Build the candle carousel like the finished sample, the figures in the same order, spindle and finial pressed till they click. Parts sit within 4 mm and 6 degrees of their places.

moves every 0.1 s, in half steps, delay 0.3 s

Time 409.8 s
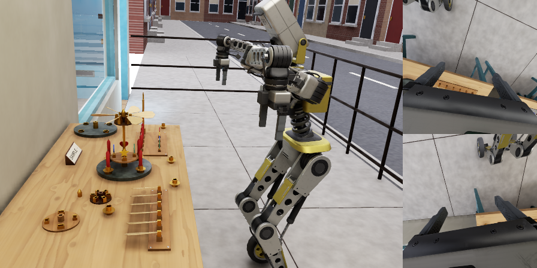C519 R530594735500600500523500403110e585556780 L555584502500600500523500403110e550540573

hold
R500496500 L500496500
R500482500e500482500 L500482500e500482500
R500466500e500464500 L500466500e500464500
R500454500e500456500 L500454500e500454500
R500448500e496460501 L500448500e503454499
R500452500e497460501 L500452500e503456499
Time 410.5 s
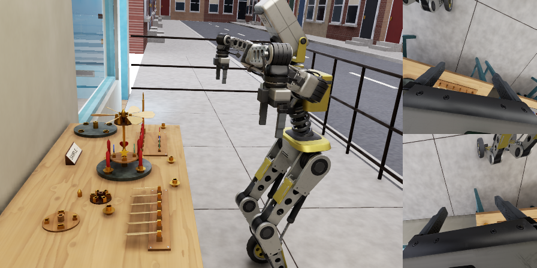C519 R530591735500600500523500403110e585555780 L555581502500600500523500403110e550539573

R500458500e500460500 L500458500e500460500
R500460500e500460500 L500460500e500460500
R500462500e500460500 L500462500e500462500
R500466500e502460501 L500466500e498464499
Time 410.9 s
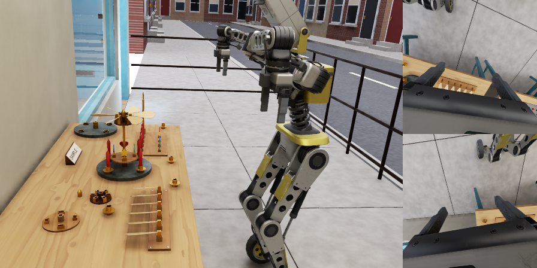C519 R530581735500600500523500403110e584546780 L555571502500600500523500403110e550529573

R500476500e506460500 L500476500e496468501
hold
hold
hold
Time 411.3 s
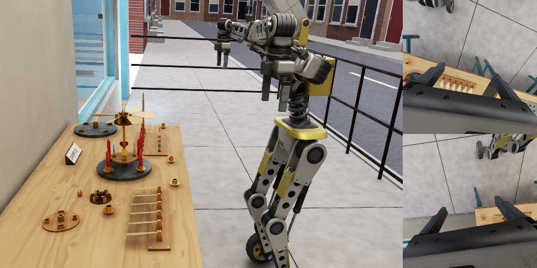C519 R531573735500600500523500403110e584537780 L555563502500600500523500403110e550521573

hold
hold
hold
R500500500500502500500
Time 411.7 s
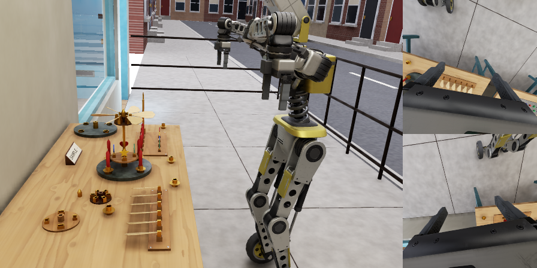C519 R530572735500600500523500403110e585534780 L555563502500600500523500403110e549519573

R498500499500506500500
R497502497498510499500
R496504494497514501500e496506501
R496506494496520501500
R494506494496526501500e491514501
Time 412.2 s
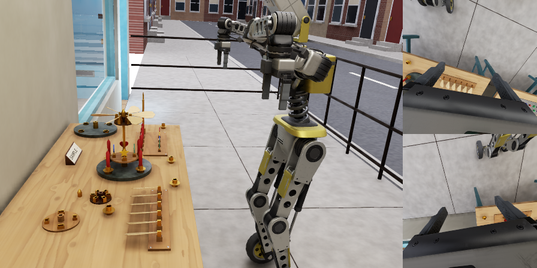C519 R530572735500600500522500402110e585534780 L555563502500600500523500403110e550519573

R491506490496530501500e487516502
R489506488496534501500e485516501
R489508488494538500500e487514500
R488508485494542500500e485518501
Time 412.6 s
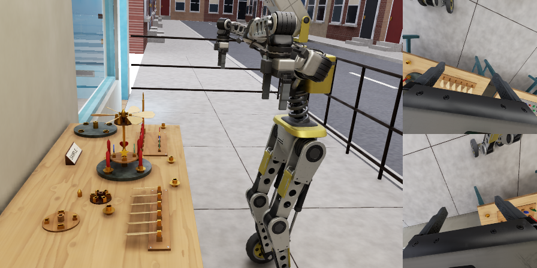C519 R529573734500600497506497400110e584536780 L555563502500600500523500403110e550519573

R486508485494546500500e483518501
R485508482492548497500e479516499
R484508480492552497500e478520501
R482508477492554497500e477518499
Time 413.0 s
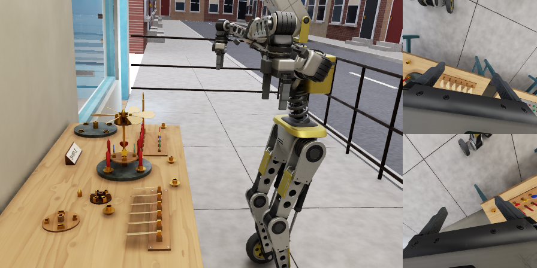C519 R527575731498600493478493403110e581539780 L555563502500600500523500403110e550519573

R482506477492556497500e475514498
R482506477493558496500e473514497
R481506475493560496500
R482506473492562493500
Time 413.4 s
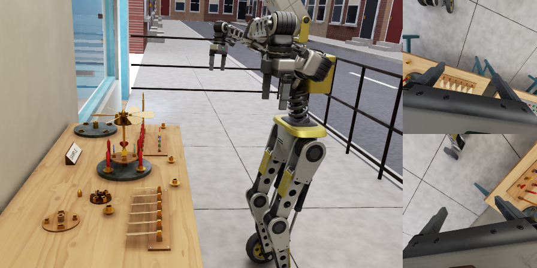C519 R523577727496599489443489418110e576543780 L555563502500600500523500403110e550519573

R482504473494562494500
R482502473494562494500
R481500470494562494500
R482500473496562494500e470500490 Le500502500
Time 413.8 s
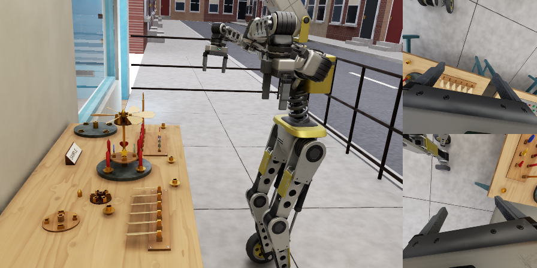C519 R519578721495599486413488452110e570546779 L555563502500600500523500403110e550519573

R482500473496562494500e472496488
R482498473495564496500e473494487
R484498473496562494500e473492487
R484496478498560495500e477488488
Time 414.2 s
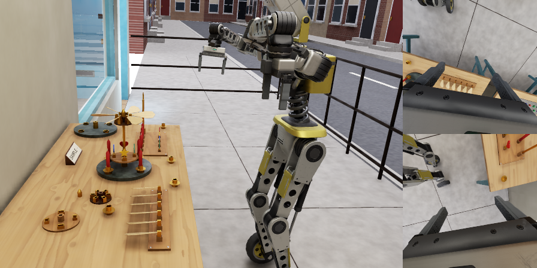C519 R516578715493599485400492495110e563547777 L555562502500600500523500403110e549519573

R484496478497558497500e477486488
R486496478496554499500e479488488
R487496481496552499500e480488489
R486496485498550499500e480488489
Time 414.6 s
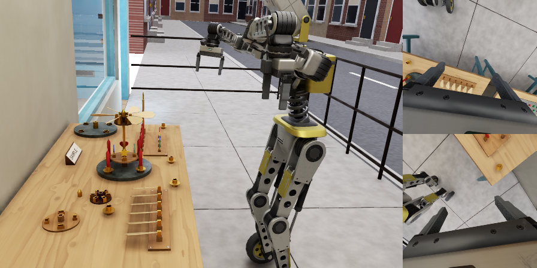C519 R512578710490599486409496540110e557545774 L555563502500600500523500403110e549519573

R487494487498548499500e481484487
R489494488498544499500e483484488
R489496488497540501500e488484492
R491496490497536501500e490486492
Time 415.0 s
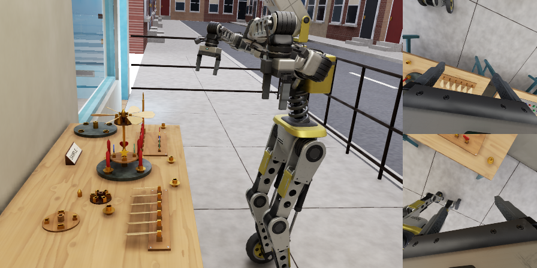C519 R509577706486598489431498572110e552542772 L555562502500600500523500403110e549519573

R492494493497532501500e492488493
R494496494499528502500e490490492
R494496494499522502500e492490493
R495498496499518502500e495494496
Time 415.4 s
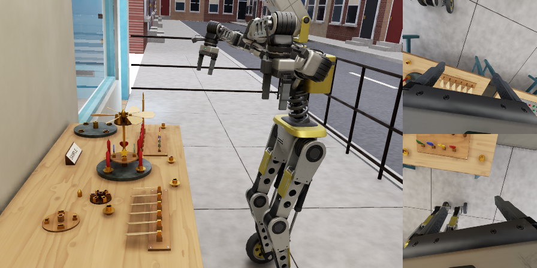C519 R507576703483598492456499590110e549539769 L555563502500600500523500403110e549519573

R497498497497514501500
R499498497500508500500
R498500499500504500500
hold
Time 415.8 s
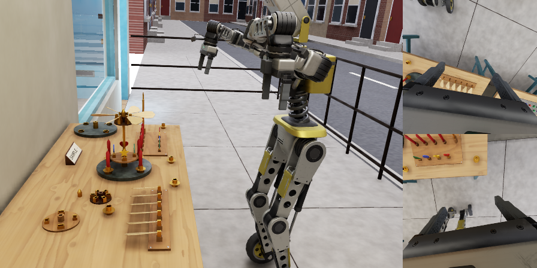C519 R505575702480598495473500596110e547537768 L555563502500600500523500403110e549519573

hold
hold
L503500499
L519498494500494494500
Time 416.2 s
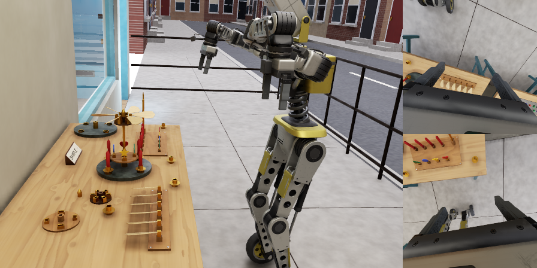C519 R505575702480598495477500597110e547537768 L555563502500600500523500403110e549519573

L551490486497486484500
L589482480494476473500e507502479
L625472479494464462500e512504470
L657456486493452451500e514514460
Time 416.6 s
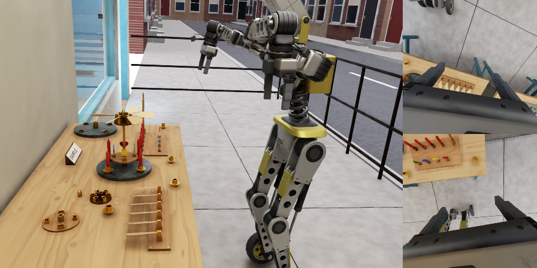C519 R505575702480598495477500597110e547537768 L558562501503600500526499403110e550519572

L678434497493444440500e518518453
L689412516492438432500e522518448
L689390541491432427500e526518448
L674370566490428423500e529522446
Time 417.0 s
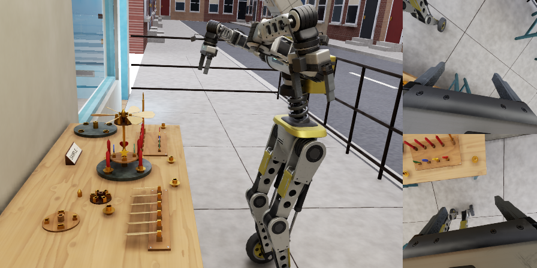C519 R505575702480598495477500597110e547537768 L587554497534594501550483415110e552521566

L646354586492426419500e531526447
L608348598492428419500e532526450
R500500500 L570350604493430422500e534524455
L535360603495436427500e533524460
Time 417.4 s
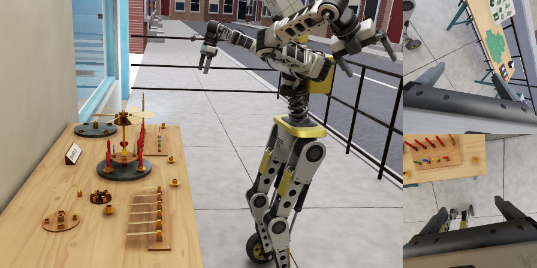C519 R505575702480598495477500597110e547537768 L626529507572565524566445449110e558524555

L505378590497444434500e528522467
L487402574498454444500e524518474
L479426556500464458500e519514481
L481452538501476471500e513510486
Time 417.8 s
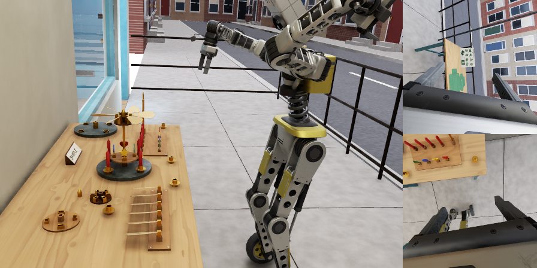C519 R505575702480598495477500597110e547537768 L639499529576524560543412481110e565529545

L488476517501486484500
L496492505
hold
hold
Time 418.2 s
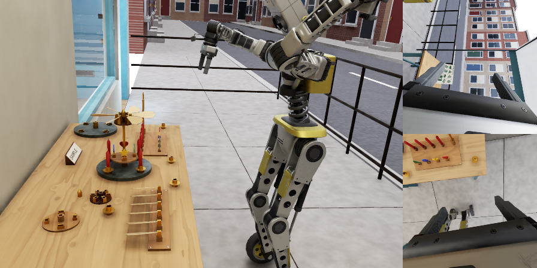C519 R505575702480598495477500597110e547537768 L635485540564505576520403489110e569531541

hold
L499498502
L496492507499498497500
L490484516498494493500
L485474525499490489500
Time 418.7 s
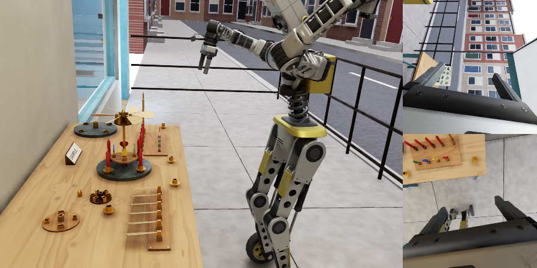C519 R505575702480598495477500597110e547537768 L635484540563504577519402489110e569532540

L480464533498486487500
L471456543497482484500
L460452550496478480500
L446448558496474475500
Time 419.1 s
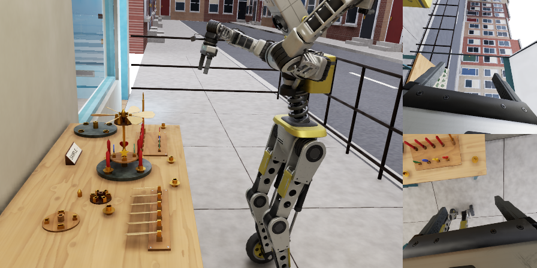C519 R505575702480598495477500597110e547537768 L633480544559501581514401491110e570532540

L434448564494470473500
L422450568494466473500
L407454570493462470500e522502486
L390464568492458468500e522504486
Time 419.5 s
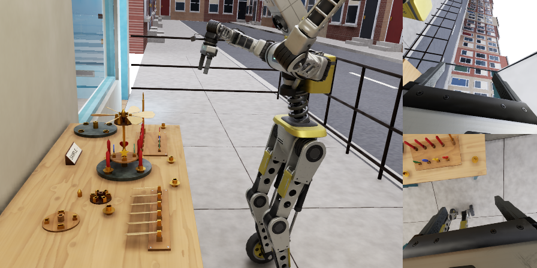C519 R505575702480598495477500597110e547537768 L625471554547496588501400495110e572531538

L374476565492456468500e519502487
L360488558489452469500e524502485
R500500500 L349504548486450468500e523502487
L342524535484448467500e523502487
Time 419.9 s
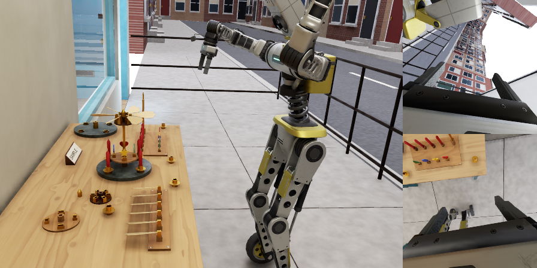C519 R505575702480598495477500597110e547537768 L605461569520494598480402498110e576531536

L336544522482446466500e523506487
L336560516479452469500e515502493
L343572527474468472500e494496504
L352582538469478474500e478488514
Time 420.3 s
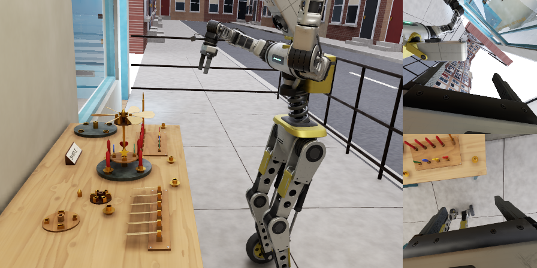C519 R505575702480598495477500597110e547537768 L568463580479506597455411496110e580531533

L361594543466484476500e473486518
L373604537463486477500e475488519
L385610526461486478500e472488520
L399616518460486480500e475488519
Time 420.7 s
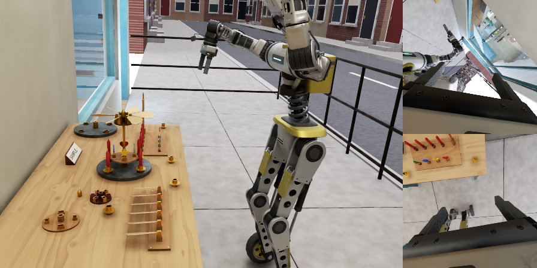C519 R505575702480598495477500597110e547537768 L539477585462528588440420500110e580530534

L411618512460488482500e477490518
L425616504459492484500e479490518
L438612496459494484500e481486519
L449606487461494485500e482492517
